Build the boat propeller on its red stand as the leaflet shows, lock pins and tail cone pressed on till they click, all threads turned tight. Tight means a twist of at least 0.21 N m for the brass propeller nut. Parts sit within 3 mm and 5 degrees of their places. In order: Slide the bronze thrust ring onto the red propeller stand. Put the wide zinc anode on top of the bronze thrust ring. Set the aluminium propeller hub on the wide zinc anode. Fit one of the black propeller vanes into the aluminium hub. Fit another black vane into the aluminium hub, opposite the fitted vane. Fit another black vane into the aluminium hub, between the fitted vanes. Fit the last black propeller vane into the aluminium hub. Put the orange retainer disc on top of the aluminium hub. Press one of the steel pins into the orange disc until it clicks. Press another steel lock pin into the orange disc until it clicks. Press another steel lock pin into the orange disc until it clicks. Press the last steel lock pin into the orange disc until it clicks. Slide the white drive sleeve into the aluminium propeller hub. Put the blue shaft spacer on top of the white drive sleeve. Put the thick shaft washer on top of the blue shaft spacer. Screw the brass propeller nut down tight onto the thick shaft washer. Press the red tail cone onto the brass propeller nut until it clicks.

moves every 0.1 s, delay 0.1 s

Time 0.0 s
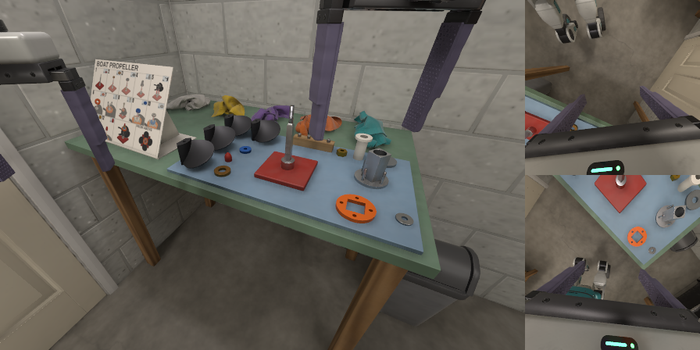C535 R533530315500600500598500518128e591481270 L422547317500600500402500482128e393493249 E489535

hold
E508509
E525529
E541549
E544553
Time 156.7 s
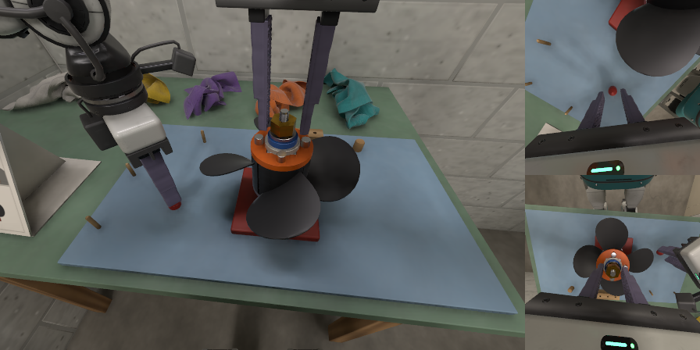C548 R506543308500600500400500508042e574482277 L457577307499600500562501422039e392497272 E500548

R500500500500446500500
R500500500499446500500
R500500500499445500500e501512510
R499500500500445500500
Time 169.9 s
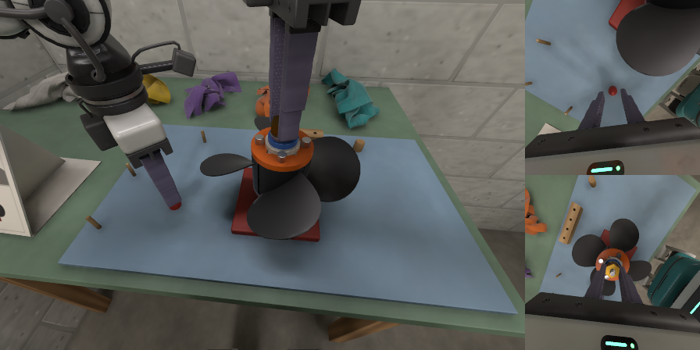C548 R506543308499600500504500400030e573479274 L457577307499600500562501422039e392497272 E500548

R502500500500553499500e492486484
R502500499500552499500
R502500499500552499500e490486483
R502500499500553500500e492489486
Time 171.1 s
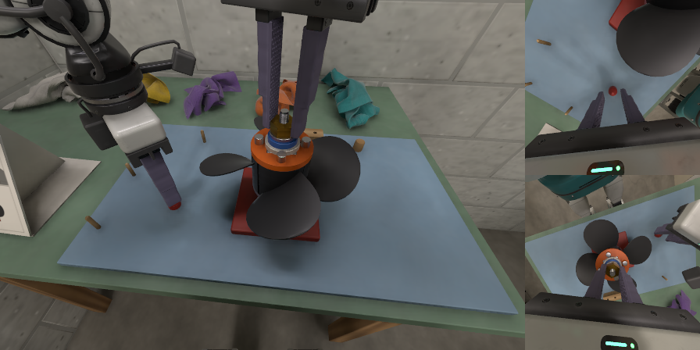C548 R506543308500600501422500563030e568472265 L457577307499600500562501422039e392497272 E500548

R501500499499523500500
R501500499500514500500
hold
hold
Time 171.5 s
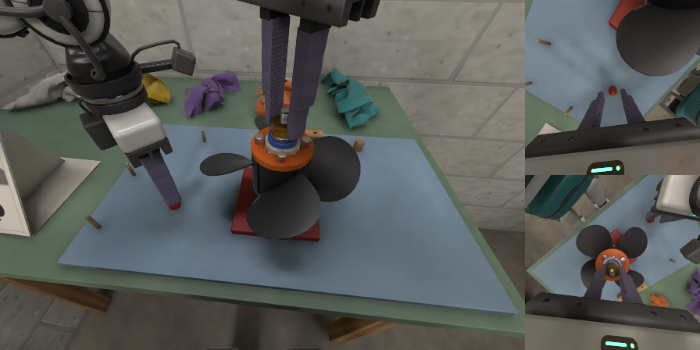C548 R506543308500600501436499577030e568471265 L457577307499600500562501422039e392497272 E500548

R501500499499502500510 L500507500
L500513499499500499500
L500516499
R501500499500501499500 L500516500500500500500
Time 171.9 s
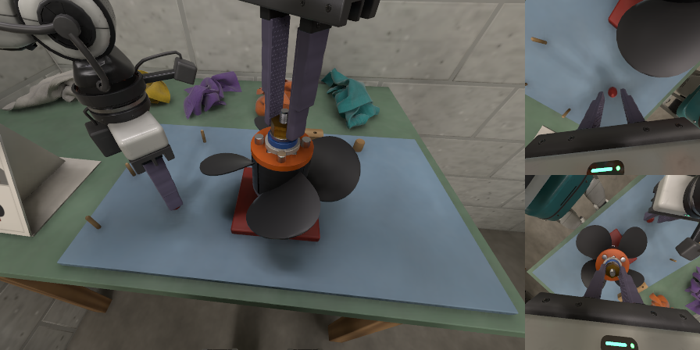C548 R506543308500600500437500578040e568471265 L457580307500600500562499422039e391498273 E500548

L500513500
L501509500
hold
L500501500
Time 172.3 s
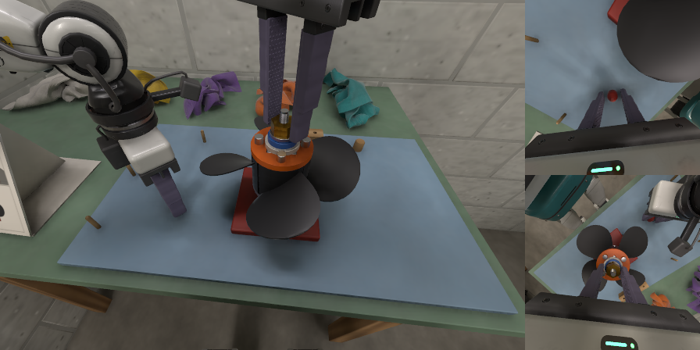C548 R507543308501600500438500578040e568471265 L457586307500600500562500422039e392500275 E500548

hold
hold
L500500500500500500461
hold
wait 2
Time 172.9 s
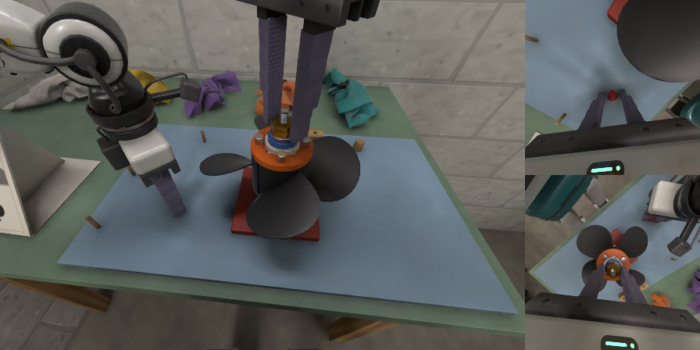C548 R506543308500600500438500578040e567471265 L457586307500600500562500422027e392501275 E500548

hold
hold
R500495500 L500494500
R500485500 L500483500
R507476500 L500468500
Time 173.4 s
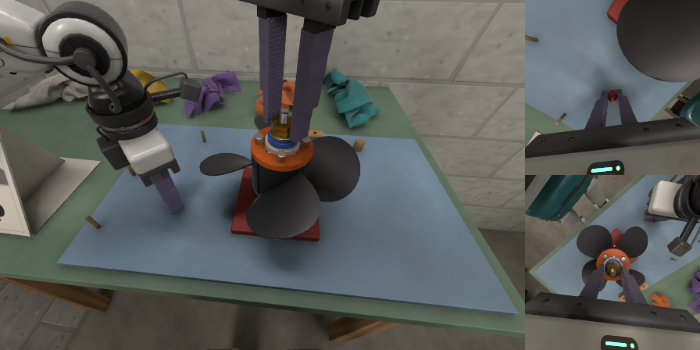C548 R507543308501600500438500578040e567471264 L457585307500600500562500422022e391500275 E500548

R522471500 L500453500e501483488
R538476500e533505497 L504444500e507479488
R550490499 L511443500e514478493
R556501500 L524449501e524477500
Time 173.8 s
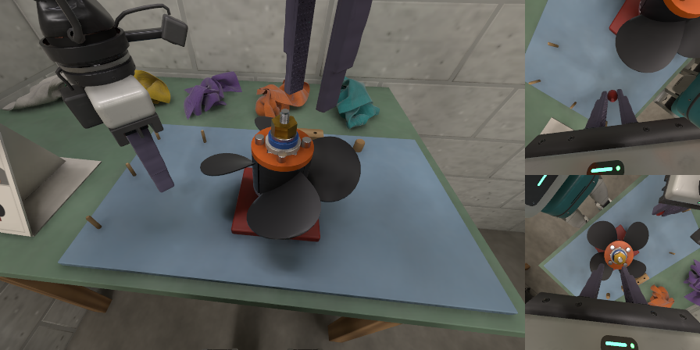C548 R518531308500600501438500578040e580472261 L458562307500600500562500422022e394491269 E500548

R557503500 L537456501
R556503499e546520493 L546462502
R554503500e543523494 L550465502
R547503501499500500500e533518491 L551466502
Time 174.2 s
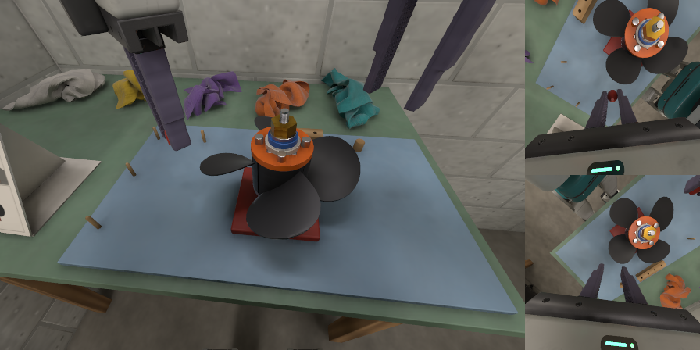C548 R543532307500600501438499578040e600480257 L475543307499600500562500422022e412482273 E500548

R536502500 L550466502
R525501499 L548469502
R515501500 L545474501
R507501500 L537489501
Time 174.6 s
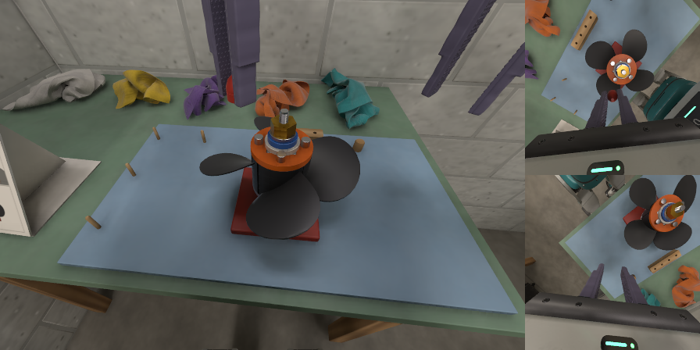C548 R557533307499600500438500578040e607484254 L494530308499600499562500422022e429478275 E500548

R502500500 L523509502
L511518502500499499500
L504514501e499501501
L501508500
